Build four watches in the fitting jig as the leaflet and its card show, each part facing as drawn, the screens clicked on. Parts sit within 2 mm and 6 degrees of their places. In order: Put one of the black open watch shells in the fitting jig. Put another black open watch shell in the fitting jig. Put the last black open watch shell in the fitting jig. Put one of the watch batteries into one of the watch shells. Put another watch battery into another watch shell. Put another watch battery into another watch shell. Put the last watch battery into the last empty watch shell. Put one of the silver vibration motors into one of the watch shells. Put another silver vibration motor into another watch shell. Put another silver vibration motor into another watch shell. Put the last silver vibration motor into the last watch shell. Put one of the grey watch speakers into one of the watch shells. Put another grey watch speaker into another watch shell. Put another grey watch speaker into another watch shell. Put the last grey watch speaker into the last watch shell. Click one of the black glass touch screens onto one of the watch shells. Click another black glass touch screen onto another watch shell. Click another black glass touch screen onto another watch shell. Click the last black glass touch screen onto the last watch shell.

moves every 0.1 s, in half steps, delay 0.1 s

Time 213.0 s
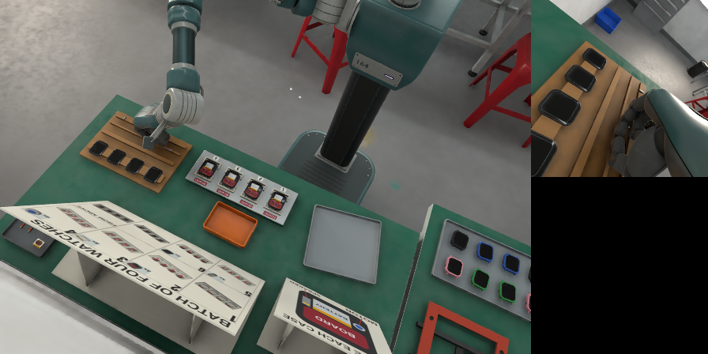C561 R443705386499600500413499549000t517537607i519553609m506544574r490540566l479539560e471630452

Rt500503499i500497499
Rm500500497r500500497l500500497
Rm500500497
Rr499501498l500501498
hold
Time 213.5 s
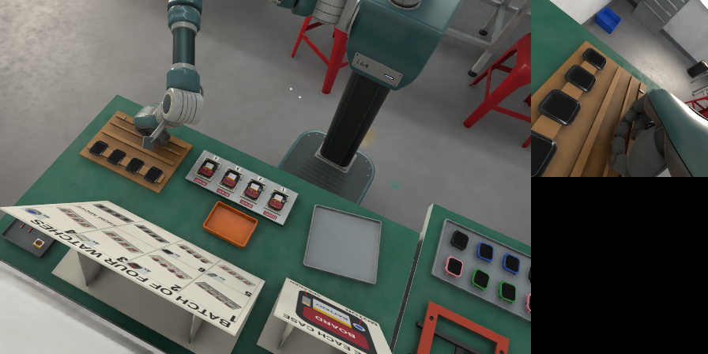C561 R443705386499600500413499549000t517536606i519552608m506544570r491540562l479539556e471630452

R504496499
R514484496
R526472489
R551470476
R576476465
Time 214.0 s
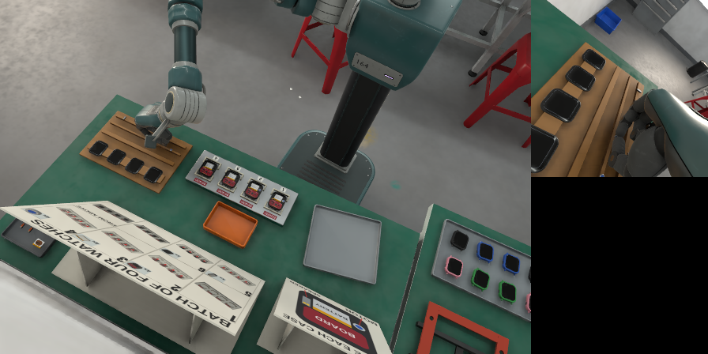C561 R446702385499600500413499549000t517537607i519552608m507544569r490541561l478540555e471629451

R586486458
R589496456501500498500e513486445
R586500460
R581498462
R576498465
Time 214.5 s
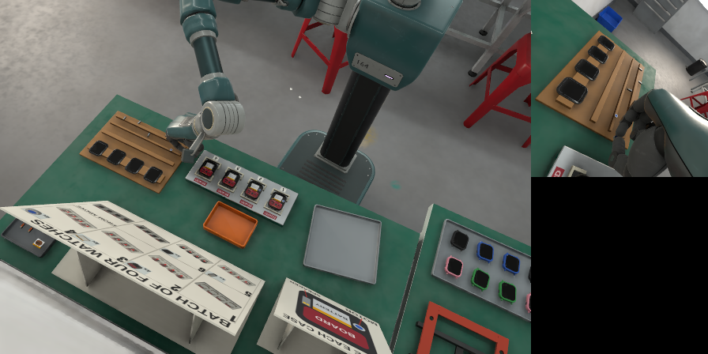C561 R467699374500600500413500549000t517537607i519552608m507544569r490541561l478540555e474626438

R570500469
R565500472
R559500472
R551502476
R546502479
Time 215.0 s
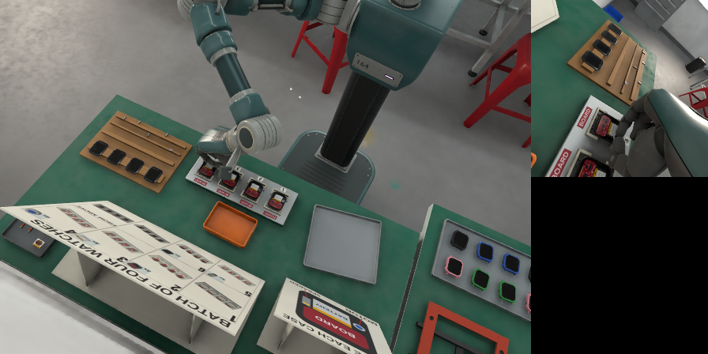C561 R485699366500600500413499549000t517537607i519552608m507544569r490541561l478540555e479625425

R541504481
R536504484
R529506488
R524506491500498500500
R519506493
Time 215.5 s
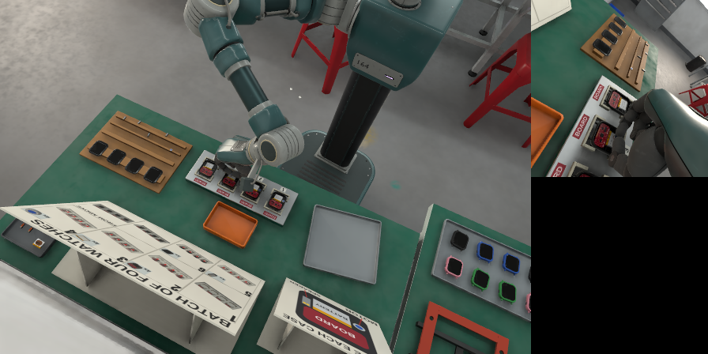C561 R495701361500600500413500549000t517537607i519552608m507544569r490541561l478540555e483626417

R514502496
R507500498
hold
R502500501
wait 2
R502498501501500498500
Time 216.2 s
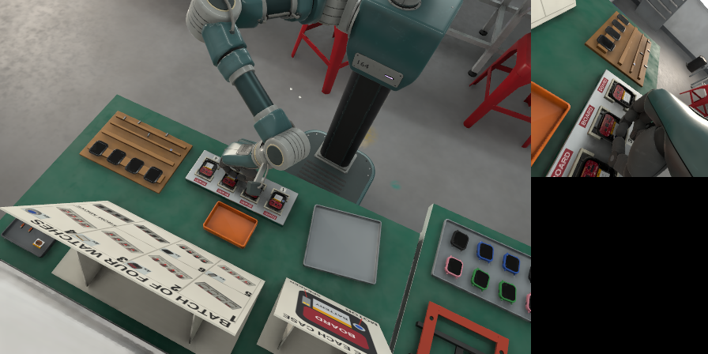C561 R498702360500600500412500548000t517537606i519552608m507544569r490541561l478540555e484627415

hold
R502500501
R504504499
hold
R502500501
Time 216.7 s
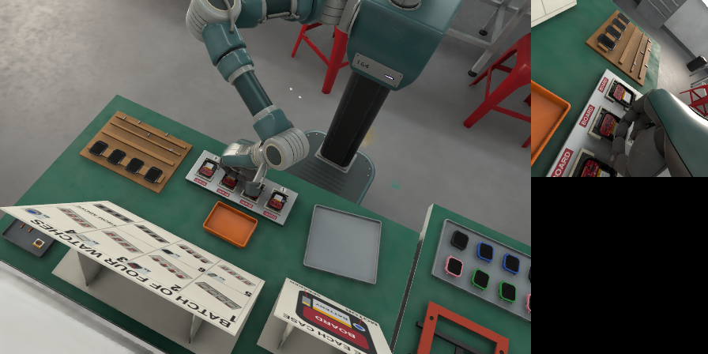C561 R498702360501600501412500548000t517537606i519552608m507544569r490541561l478540555e484627415

hold
hold
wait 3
Rt500501499i500499499
Rt500499500i500499500
Ri500501500
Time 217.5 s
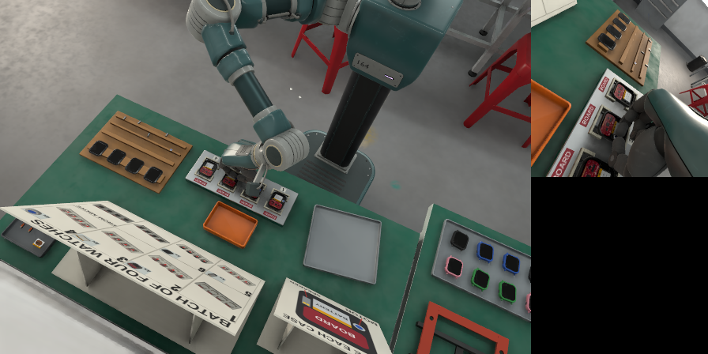C561 R498702360501600501412500548000t517537606i519552608m507544569r490541561l478540555e484627415

Rt500498500i500502500
Rt500499500i499504500m500500501r500500501l500500501
Rt500501500i499504500m500500502r500500502l500500502
R502496501t501502500r500499503
R502494501m500500502r500499503l500500502
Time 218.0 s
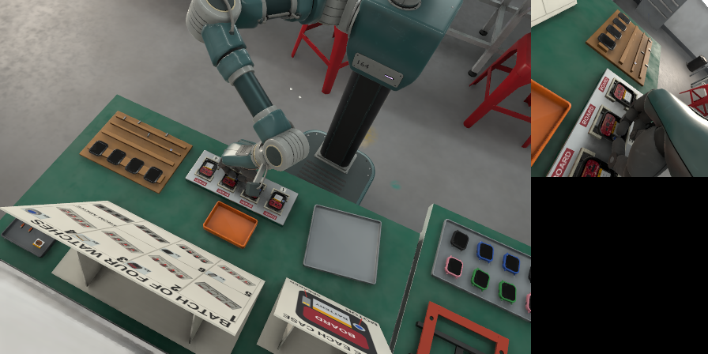C561 R498702360501600501412500548000t517535606i519556608m507544570r490541562l478540556e484627415

R503486503t500496500i499505500m500500502r500500502e504482499
R506476506m500500502r500500502e508466502
R508476507m499500502l500499501e510466501
R505488506t500499500r500500501
Rm500500501
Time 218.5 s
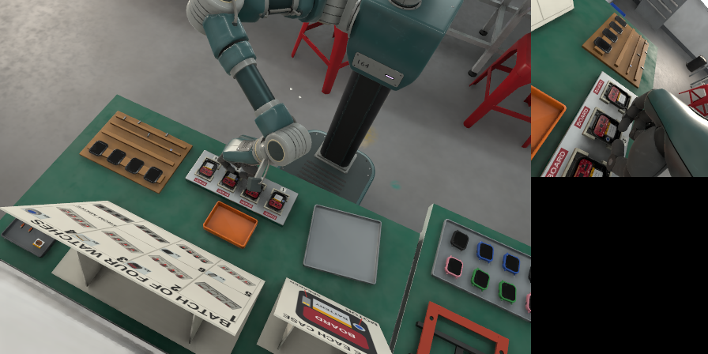C561 R498698361501600500412500548005t517533606i518561608m506544573r490540566l478540558e485622415

Rm500500501l501500501
hold
R497496503l501500501
R482494509
R462494520
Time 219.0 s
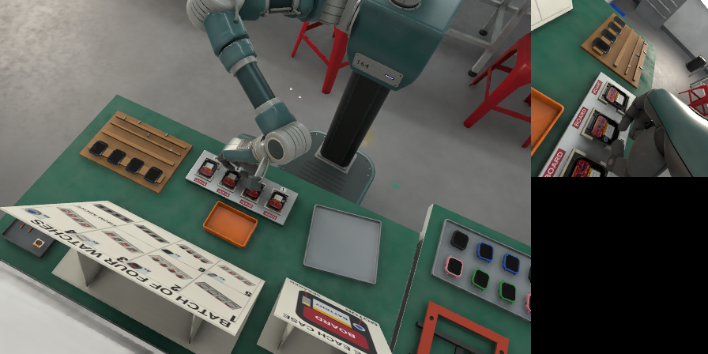C561 R498698361501600501412500548005t517533606i518562608m506543574r490540566l479540559e485621416

R447496530
R434496536
R425496539499500502500
R422498541
R422500541
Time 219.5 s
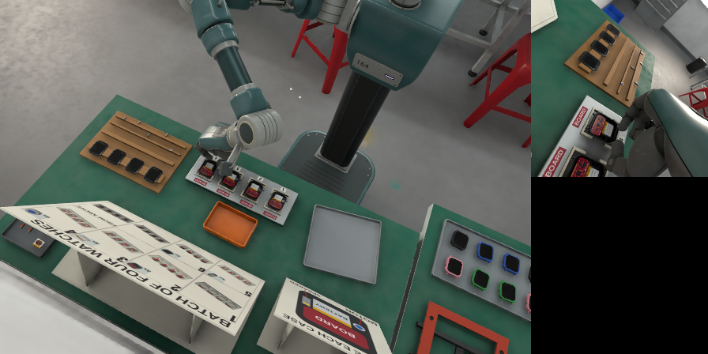C561 R482697369501600500412501548005t517533606i518562608m506543574r490540566l479540560e479621429

R425502538e483504553
R432506536e488502546
R445508529
R457512524
R467514519
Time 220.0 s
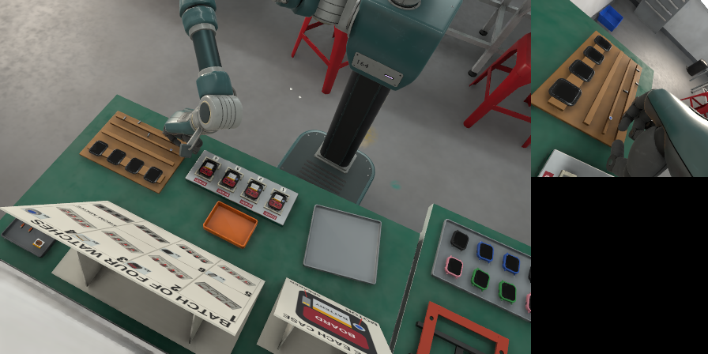C561 R463698378501600500412501548005t517533606i518562608m506543574r490540566l479540560e474623443

R477514512499502502500
R489508507
hold
R501500503
hold
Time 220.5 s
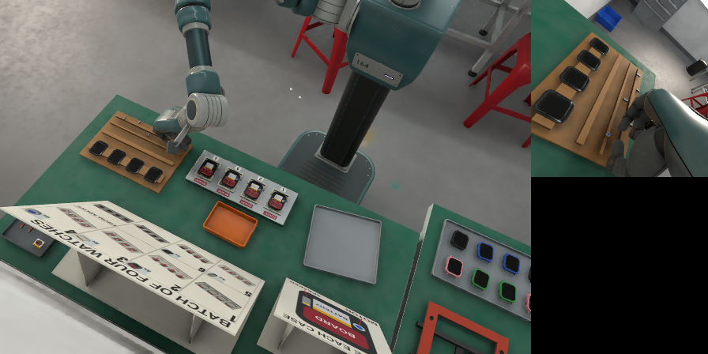C561 R457701381500600500413500549005t517533606i518562608m506543574r490540566l479540560e473625446

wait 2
R499504497
R494510494
R493514496
R497512497
R500508500
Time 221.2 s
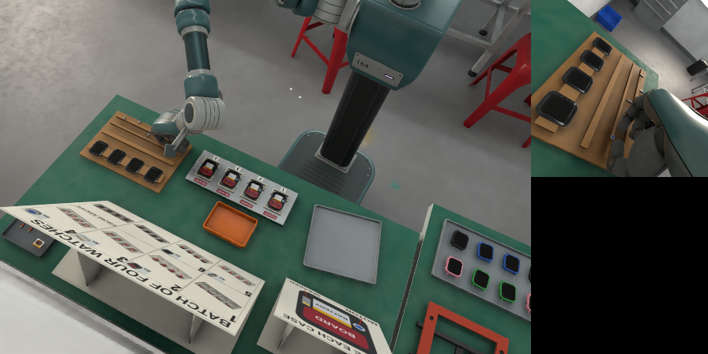C561 R456704380500600500413500549005t517533606i518562608m506543574r490540566l479540560e473626445

R502504501
R502502501
hold
hold
Rt500503500i500496499
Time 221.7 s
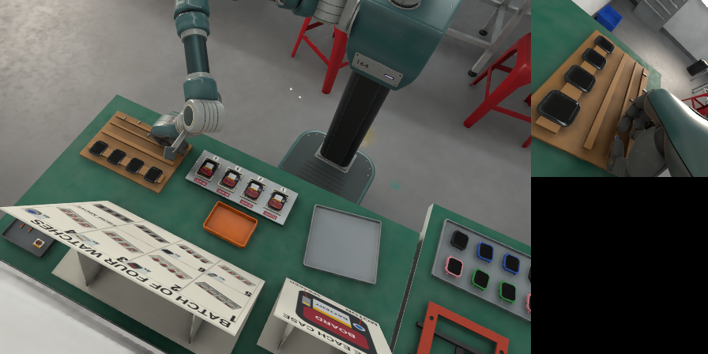C561 R455705380500600500413500549005t517533606i518562608m506543574r490540566l479540560e473626444

Rt500505500i501494499
hold
Ri501495500
Ri500495500
Rt500501500i500495500
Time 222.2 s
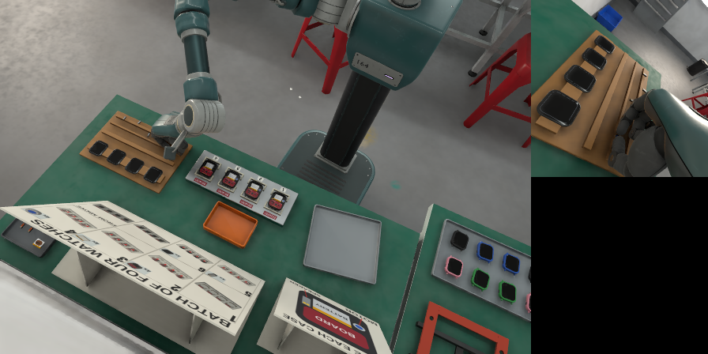C561 R455705380500600500413500549000t517538606i519555608m506543574r490540566l479540560e473626444

Rt500499500i500499500
Rt500500499i500499499m500500499r500500499l500500499
Rm500500497r500500497l500500498
Rt501502499i501497499l500500497
Rm500500497r500500497
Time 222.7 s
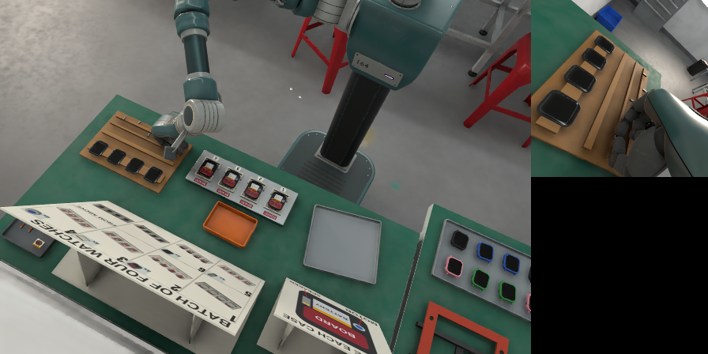C561 R455705380500600500413500549000t517537606i519553608m506543572r490540564l479540558e473626444

Rm500500497r500501498l500500498
Rt500503499r500501498
R504498499
R511486497
R521474492
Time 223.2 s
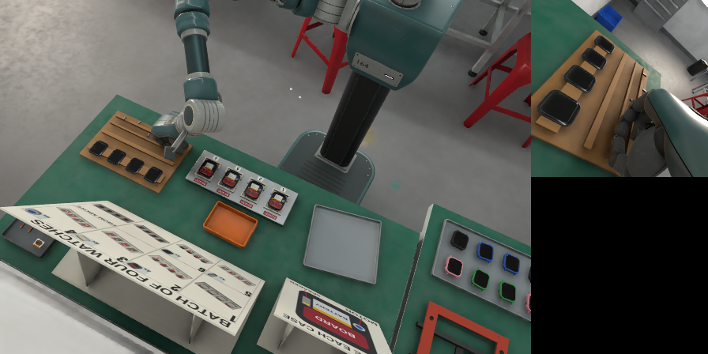C561 R455705380500600500413500549000t517537606i520552608m506543569r490541561l478540556e473626444

R539470483
R554476475
R558484474
R556494475
R551498476
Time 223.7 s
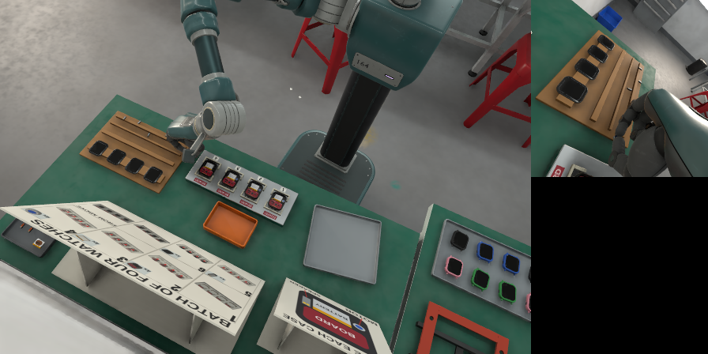C561 R467699375500600500413500549000t517537607i520553608m506543569r490541561l478540556e475623439

R549502477
R544502480
R538504485e511496472
R533504487
R529504488
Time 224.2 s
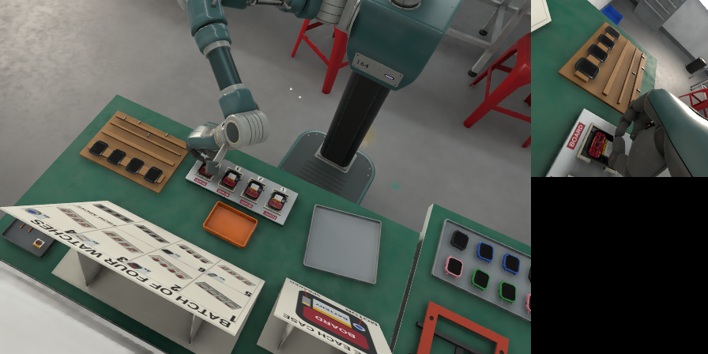C561 R478700369500600500413500549000t517537607i520553608m506543569r490541561l478540556e478623430

R524506489
R519506491
R516504495500498500500
R511502497
hold
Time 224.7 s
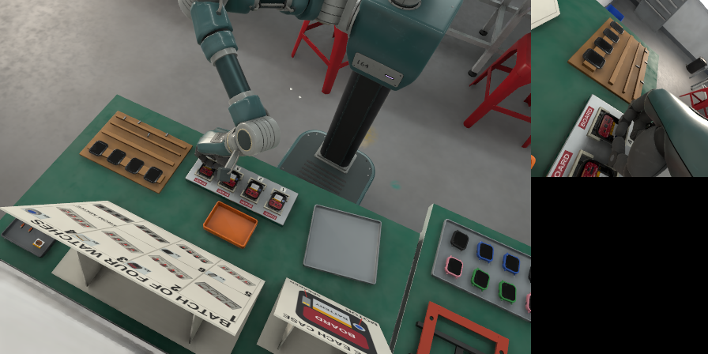C561 R483702367500600500412500548000t517537607i520553608m506543569r490541561l478540556e479623425

hold
hold
hold
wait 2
R502498501501500498500
R502500501
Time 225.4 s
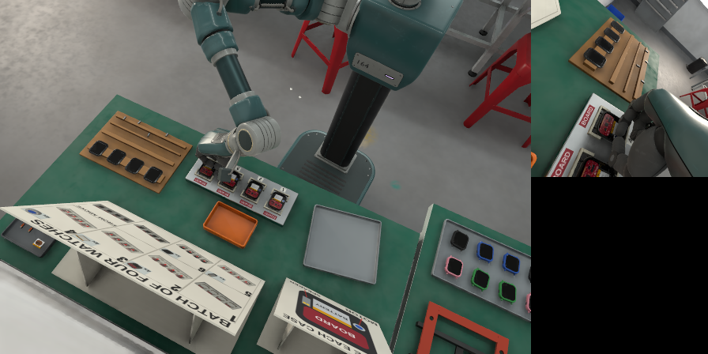C561 R484702367500600500412500548000t517537607i520553608m506543569r490541561l478540556e479623425

R502502501
hold
hold
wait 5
R504500501499500502500
R504500501497500503500
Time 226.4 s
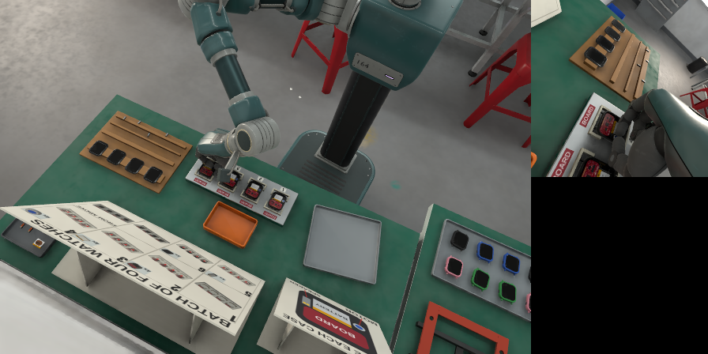C561 R483702367501600500412500548000t517537606i520553608m506543569r490541561l478540556e479624425

hold
hold
hold
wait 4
R502500501503500499500
hold
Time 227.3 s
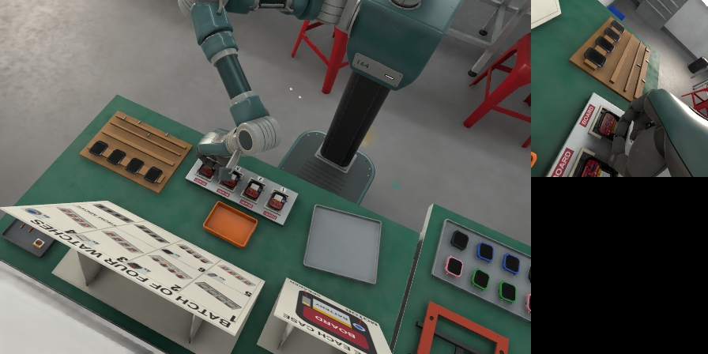C561 R484702367499600499412500548000t517537606i520553608m506543569r490541561l478540556e479624425

R503500499503500499500
hold
R502498501
hold
hold
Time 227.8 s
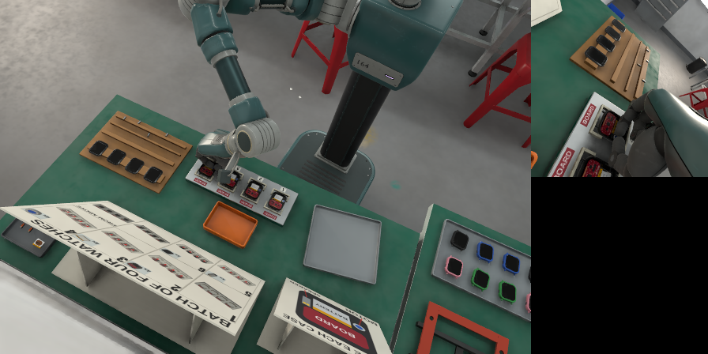C561 R484702367501600501412500548000t517537606i520553608m506543569r490541561l478540556e479624425

hold
hold
hold
hold
R502498501497500501500
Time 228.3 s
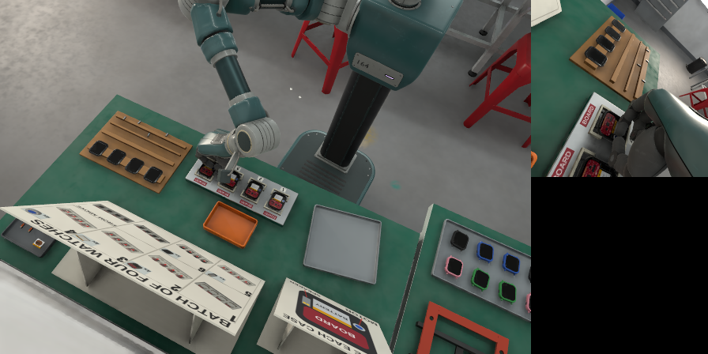C561 R484702367501600501412500548000t517537606i520553608m506543569r490541561l478540556e479624425

R504498501497500503500
hold
hold
hold
hold
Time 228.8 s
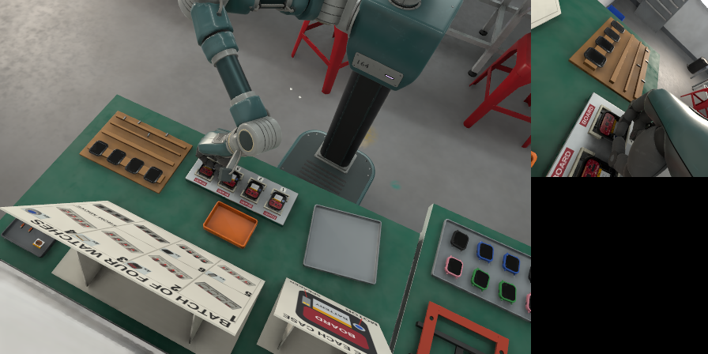C561 R484702367499600500412500548000t517537606i520553608m506543569r490541561l478540556e479624425

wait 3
R502500501501500498500
R502500501503500499500
R502498501503500499500
R502498501
hold
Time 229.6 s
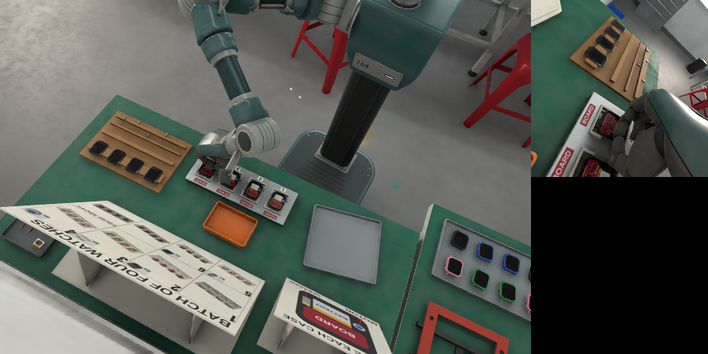C561 R484702367501600501412500548000t517537606i520553608m506543569r490541561l478540556e479624425

hold
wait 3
Rt501501499i500499499
Rt499500500i500499500
Rt500499500i500501500
Rt500498500i500502500
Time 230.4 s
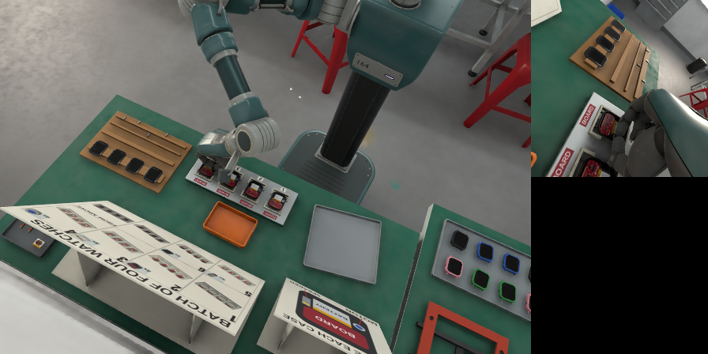C561 R484702367501600501412500548000t517537606i520552608m506543569r490541561l478540556e479624425

R502498501
R502494501i500502500
R503484503t500495501i499507500m500500503r500500502l500500502
R506476506t500496500m500500504l501499502
R506478506t500499500m500500504r500499503l501499502
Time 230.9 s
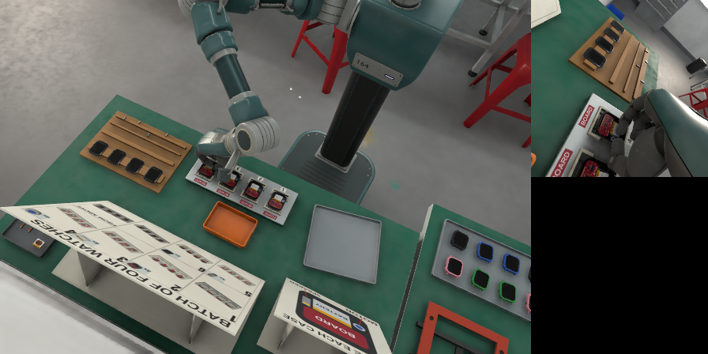C561 R484701367501600501412500548001t517534607i519556608m506543569r490541562l478540556e479623426

R505488504r500500502l500500502
Rt500501500r500500502
Rm500500501
R502498501r500500501
R494496506497500503500t500501500
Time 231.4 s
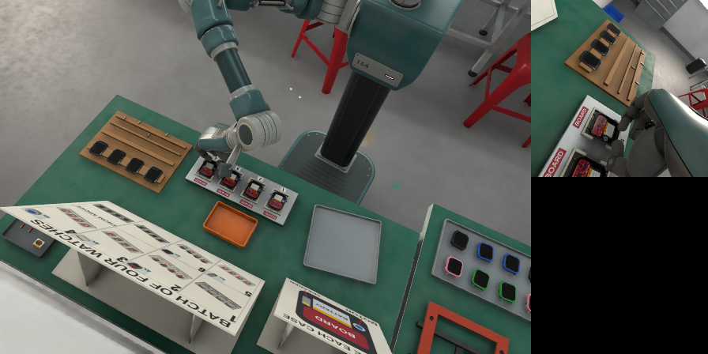C561 R484698368501600501412500548005t517533607i519561608m506543574r490540565l478539559e479622427

R478494516490502505500
R457494531483502507500
R436494545480500511500
R421496553478500510500e475506599
R413498557478502510500e477520608
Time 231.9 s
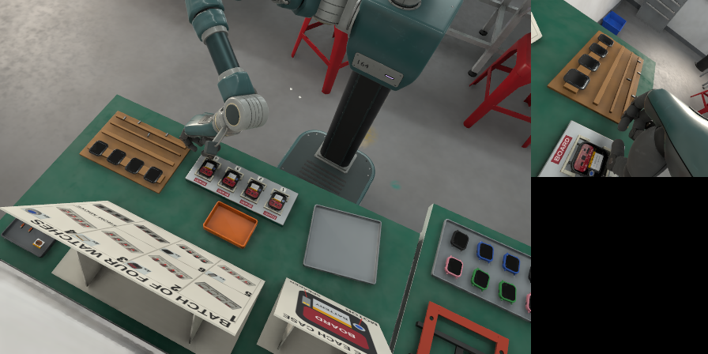C561 R472697375495599488413501549004t517534607i519561608m506543574r490540566l478539559e475622439

R408498559480502511500e480544613
R406500561480502511500e488552613
R408500559479502512500e497556610
R413498557479502512500
R421498553477502512500
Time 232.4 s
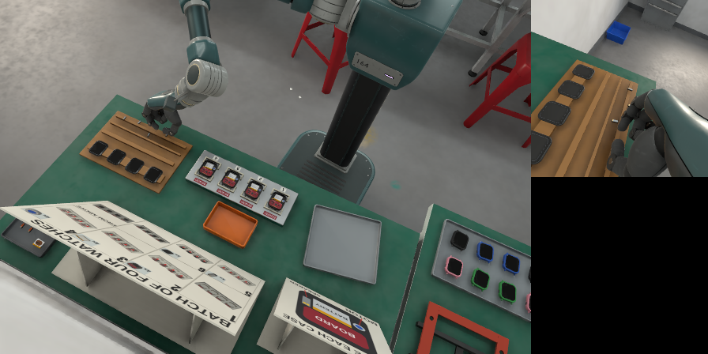C561 R447697390486594469413503549004t517534607i519561608m506543574r490540566l478539559e471632469

R429500547477502512500
R439506540479502512500
R448510534479500512500
R457512531479500512500
R469516526478502510500
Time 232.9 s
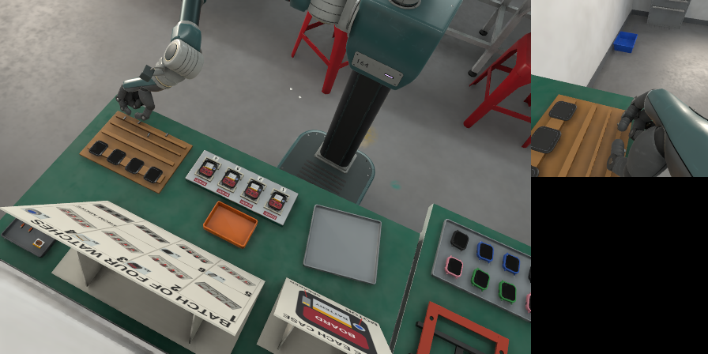C561 R428699400477584452413504549004t517534607i519561608m506543574r490540566l478539559e475641489

R478516518481502509500
R486514512485502508500
R491508508490502505500
hold
hold
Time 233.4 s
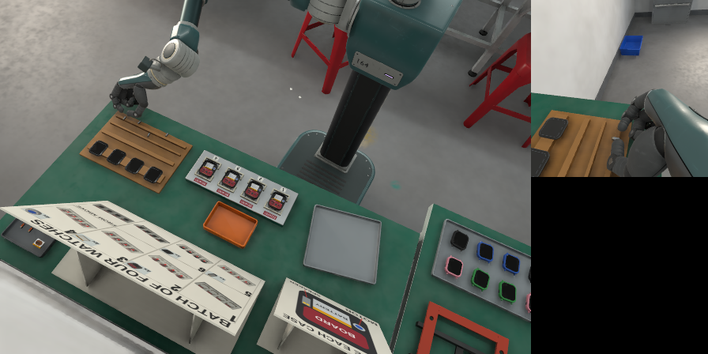C561 R423702403471576441414506550004t517534607i519561608m506543574r490540566l478539559e477645496

hold
R499504502
R496512501
R496514499
R499510497
R500506500500502500500
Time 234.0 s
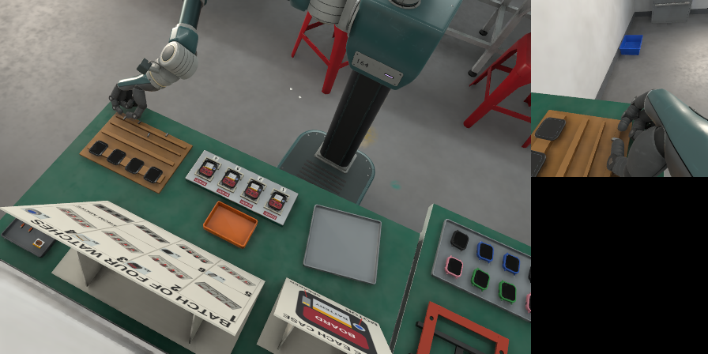C561 R422704403471575441414506550004t517534607i519561608m506543574r490540566l478539559e477645495

R502504501
R502502501
hold
hold
Rt500502500i500497500
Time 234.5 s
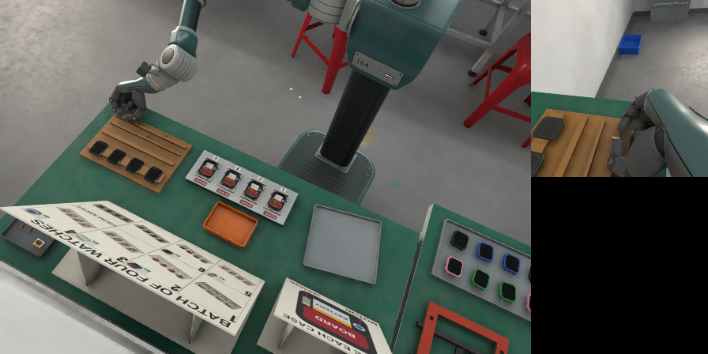C561 R422706403470576441414506551004t517534607i519561608m506543574r490540566l478539559e477645495

Rt500504500i500494500
hold
Ri500494500
Ri501495499
Rt500502500
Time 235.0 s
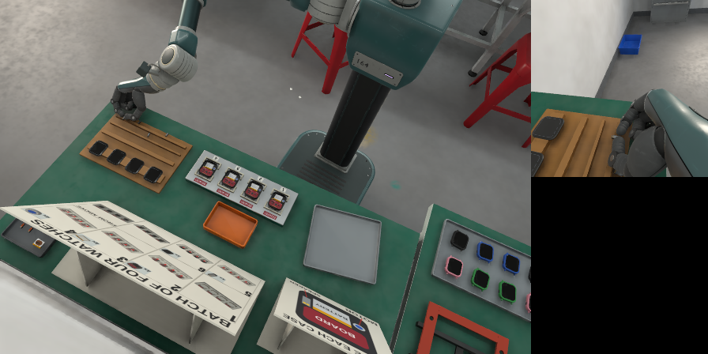C561 R422706403470576441414506551000t517537607i519554609m506543574r490540566l478539559e477645495

Rt500499500i500499500
Rt500500499i500498499m500500499r500500499
Rm500500497r500500497l501500498
Rt501502499i501496498
Rm500500497r500500497l501500497
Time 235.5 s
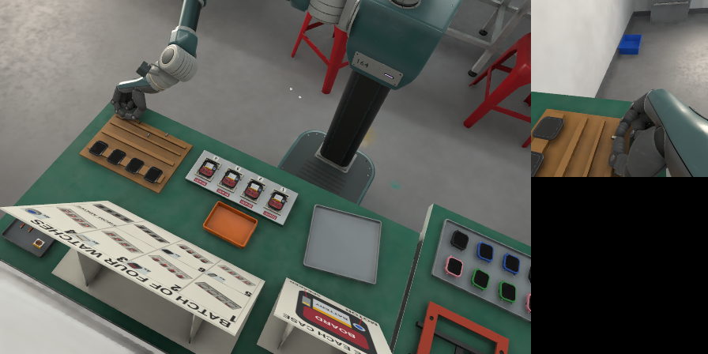C561 R422706403470576441414506551000t517537606i519552608m506543572r490540564l479539558e477645495

Rm500500497r500501498
R504494501r500501498l500501498
R504490501
R502484501
R503480499
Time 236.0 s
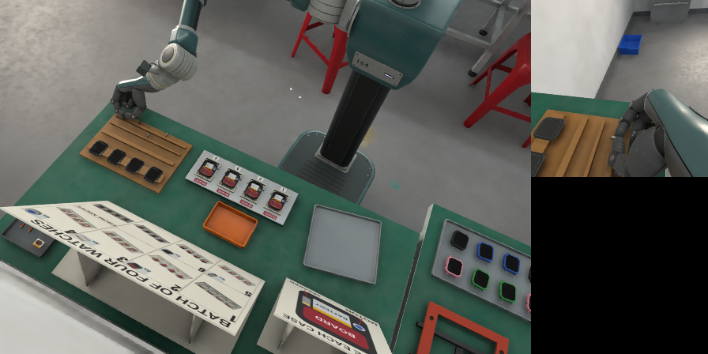C561 R422705403471576441414506551000t518537607i520552608m506543569r490541561l479540555e477645495

R510478495504500499500
R520478489509500497500
R536478478513498493500
R551482470513498493500
R569488461514500494500
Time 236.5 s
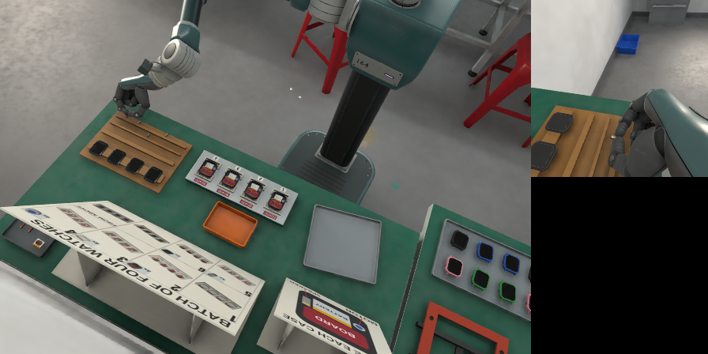C561 R427699400473580447414505551000t518537607i520552608m506543569r490541561l479540555e476644493

R584494453515500492500
R592496447513498492500
R594498446513498493500
R596498446514498494500e484476409
R596500446515498492500e490470405
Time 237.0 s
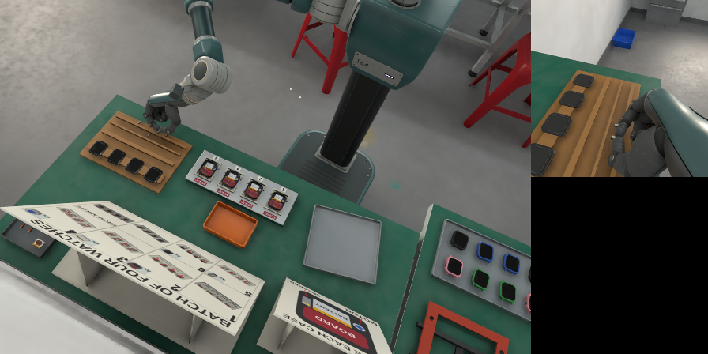C561 R450698387479588457414504551000t518537607i520552608m506543569r490541561l479540555e471639476

R597498444513498492500
R596498446513500492500
R596498446513500493500
R594500446514498494500
R592500447515498492500
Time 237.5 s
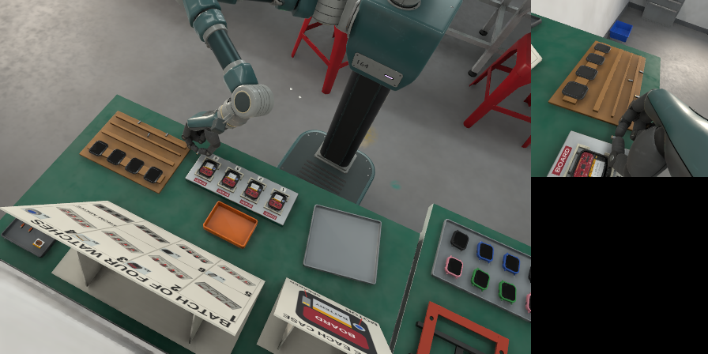C561 R476698373484594469414502550000t518537607i520552608m506543569r490541561l479540555e471633449

R587498450513498492500e530478403
R581498454513498492500e536468411
R576498459514498494500e543464415
R571500461514498494500e545470424
R566498464513498492500e541482435
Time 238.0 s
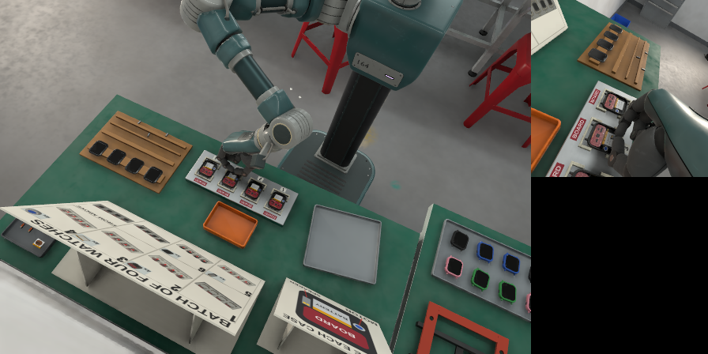C561 R498699361491598481413501549000t518537607i520551608m506543569r490541561l479540555e480626422

R559498466513498492500e544480440
R553500470514498494500e544482445
R549500471514500494500e540494452
R544502474513500492500e534506458
R538504478513498493500e532498466
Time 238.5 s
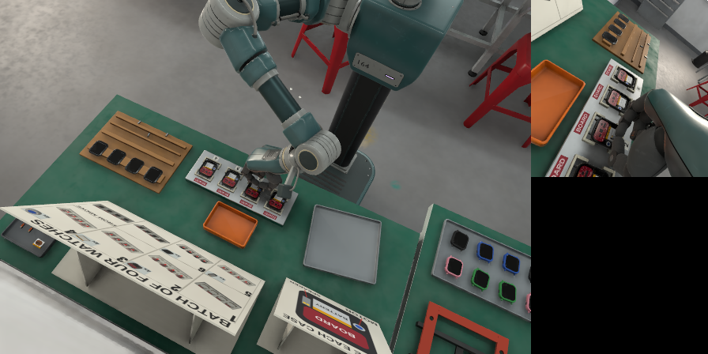C561 R512699353497600494413500549000t518537607i520551608m506543569r490541561l479540555e492622406

R533504483513498493500e535490467
R528504486510498495500e529494473
R523504488508498496500
R517504493
R513502493
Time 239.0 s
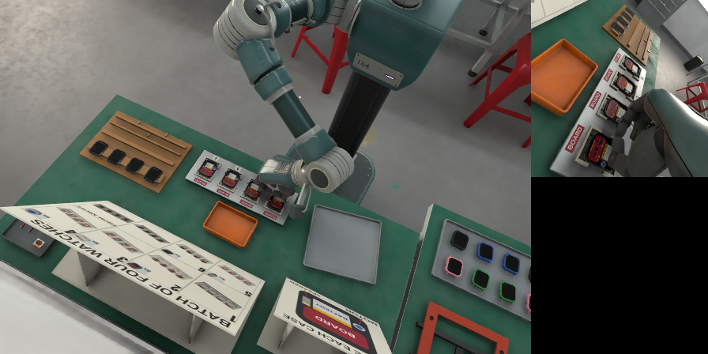C561 R520700349502600504412500548000t518537607i520551608m506543569r490541561l479540555e500621398

R507500498
hold
hold
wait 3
R504502501499498502500t500503498i500498499
hold
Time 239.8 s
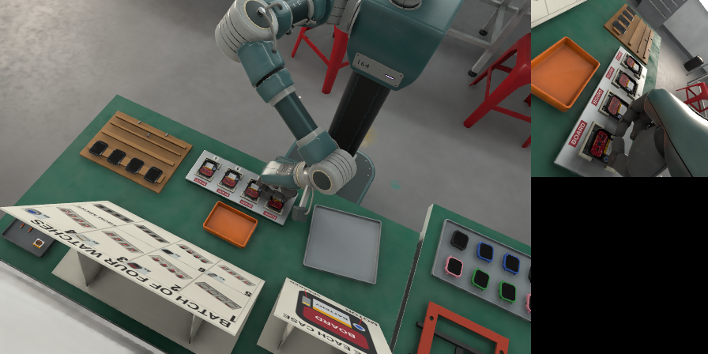C561 R521700348502600504412500548000t518537607i520551608m506543569r490541561l479540555e501622397

R501504503
hold
R499502502
R499500502
R499500502
